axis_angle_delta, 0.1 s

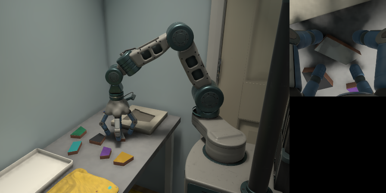R 502 29 30, 0 0 -100, -49 87 0, 74, tips 0 -47 158, 46 0 157, 0 46 157, -46 0 157. Camera -19 801 579, 42 -82 -38, -89 -45 -2

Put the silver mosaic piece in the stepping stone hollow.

position: 0.0 0.0 -1.0; rotation: 0.10 -0.27 0.96 0.2; gripper: 5.1; thumb: 0.0 1.2 0.0; index: -1.2 0.0 0.0; middle: 0.0 -1.2 0.0; ring: 1.1 0.0 0.0
